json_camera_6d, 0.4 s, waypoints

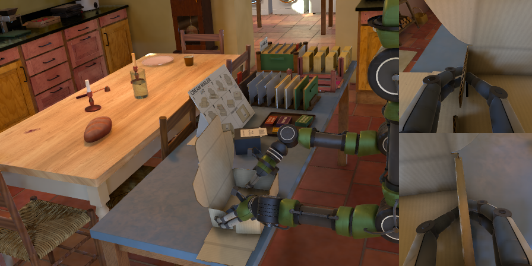R 185 188 1693, -46 65 61, 40 -46 79, 6, tips 0 -13 143, 12 10 145, -12 11 144. L 71 281 1486, -72 40 57, 41 -41 81, 0, tips 0 6 145, 12 -9 147, -12 -9 146. Base. Camera 915, -11 -91 -41
{"right": {"position": [0.185, 0.188, 1.693], "rotation": [-0.791, -0.610, 0.052, 0.403, -0.455, 0.794], "gripper": 0.006, "thumb": [0.000, -0.013, 0.143], "index": [0.012, 0.010, 0.145], "middle": [-0.012, 0.011, 0.144]}, "left": {"position": [0.071, 0.281, 1.486], "rotation": [-0.563, -0.816, -0.131, 0.410, -0.413, 0.813], "gripper": 0.000, "thumb": [0.000, 0.006, 0.145], "index": [0.012, -0.009, 0.147], "middle": [-0.012, -0.009, 0.146]}, "base": [0.000, 0.000, 0.000]}

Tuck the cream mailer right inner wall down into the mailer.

{"right": {"position": [0.187, 0.199, 1.697], "rotation": [-0.690, -0.721, -0.057, 0.401, -0.447, 0.800], "gripper": 0.000, "thumb": [0.000, -0.005, 0.141], "index": [0.012, -0.002, 0.139], "middle": [-0.012, 0.000, 0.140]}, "left": {"position": [0.073, 0.288, 1.489], "rotation": [-0.561, -0.817, -0.131, 0.411, -0.412, 0.813], "gripper": 0.000, "thumb": [0.000, -0.010, 0.138], "index": [0.012, 0.002, 0.143], "middle": [-0.012, 0.006, 0.139]}, "base": [0.000, 0.000, 0.000]}
